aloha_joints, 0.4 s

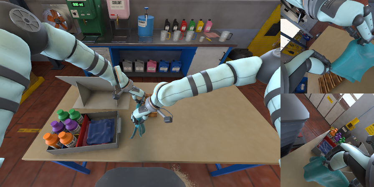R joints 95 46 -102 118 102 -30 -1, 333 5 1047, 0 -1 -100, -6 100 -1, 0, tips 13 36 103, 17 49 104, 4 48 104. L joints 117 30 -136 93 19 26 72, 451 12 1047, 1 0 -100, -5 100 0, 0, tips 14 -42 102, 19 -49 106, 5 -35 100. Torso joints 370. Base. Head 0 45. Camera 87 5 1502, 69 0 -72, 0 -100 0
[2.041, 0.517, -2.380, 1.616, 0.326, 0.452, 1.251, 0.00, 0.014, -0.042, 0.102, 0.019, -0.049, 0.106, 0.005, -0.035, 0.100, 1.656, 0.810, -1.777, 2.059, 1.781, -0.524, -0.022, 0.00, 0.013, 0.036, 0.103, 0.017, 0.049, 0.104, 0.004, 0.048, 0.104, 0.370, 0.000, 0.000, 0.000, 0.002, 0.785]

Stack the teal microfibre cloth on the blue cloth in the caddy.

[2.044, 0.511, -2.381, 1.615, 0.328, 0.450, 1.255, 0.00, 0.018, -0.071, 0.083, 0.015, -0.020, 0.091, 0.005, -0.033, 0.099, 1.654, 0.816, -1.776, 2.063, 1.781, -0.522, -0.028, 0.00, 0.018, 0.066, 0.084, 0.017, 0.026, 0.093, 0.004, 0.038, 0.099, 0.370, 0.001, 0.025, 0.002, 0.001, 0.785]
